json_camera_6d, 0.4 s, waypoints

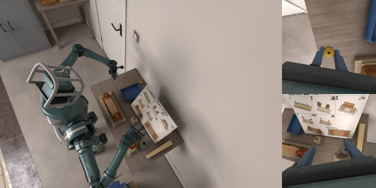R -12 252 1100, 29 -6 95, 79 58 -20, 82. L -264 -166 1540, -10 44 89, 15 89 -42, 31. Base. Camera 2189, 10 -46 -88
{"right": {"position": [-0.012, 0.252, 1.100], "rotation": [0.543, -0.811, -0.218, 0.788, 0.581, -0.202], "gripper": 0.082}, "left": {"position": [-0.264, -0.166, 1.540], "rotation": [0.984, -0.089, 0.152, 0.146, 0.895, -0.422], "gripper": 0.031}, "base": [0.000, 0.000, 0.000]}

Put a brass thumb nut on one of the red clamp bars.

{"right": {"position": [-0.012, 0.252, 1.100], "rotation": [0.543, -0.811, -0.217, 0.788, 0.582, -0.202], "gripper": 0.082}, "left": {"position": [-0.285, -0.134, 1.448], "rotation": [0.984, -0.086, 0.156, 0.146, 0.894, -0.424], "gripper": 0.000}, "base": [0.000, 0.000, 0.000]}
